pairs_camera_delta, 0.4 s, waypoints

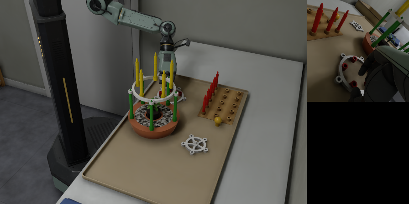R 78 -73 1543, -1 84 55, -6 55 -83, 19, tips 22 29 129, 23 83 130, 8 52 89, -13 48 79. Base. Camera 907, 0 -80 -60

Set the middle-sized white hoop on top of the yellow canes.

position x=-1 y=+19 z=+17 rotation rx=+0.6 ry=-0.1 rz=+0.0 grip=-1 thumb thumb_x=+1 thumb_y=-1 thumb_z=+0 index index_x=-1 index_y=+1 index_z=+0 middle middle_x=+0 middle_y=-1 middle_z=-1 ring ring_x=+0 ring_y=+0 ring_z=-1 | base forward=+0 left=+0 turn_left=+0.0
